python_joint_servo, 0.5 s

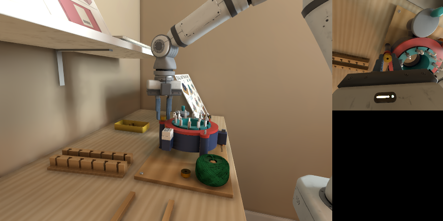R joints 7 23 97 0 60 -130, 585 -62 909, 0 0 -100, -84 -54 0, 23. Torso joints 359. Base. Camera 362 482 1060, 36 -91 -22, -93 -37 3
arm.servo_j([0.119, 0.398, 1.695, 0.004, 1.052, -2.262])
arm.gripper.move(0.023)
torso.move(0.359)
base.move(0.000, 0.000, 0.000)

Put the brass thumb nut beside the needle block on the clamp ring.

arm.servo_j([0.117, 0.400, 1.695, -0.002, 1.052, -1.071])
arm.gripper.move(0.000)
